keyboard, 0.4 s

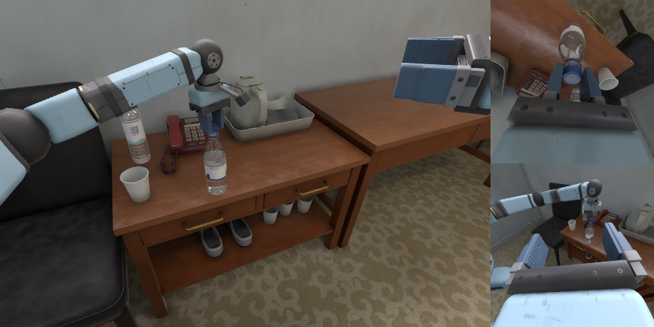R 211 92 341, -87 7 49, 48 -9 87, 94. L -89 325 635, 0 100 0, -69 0 -72, 31. Camera 1115, 0 58 81, 100 0 0

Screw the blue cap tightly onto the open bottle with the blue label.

L> r7 x6
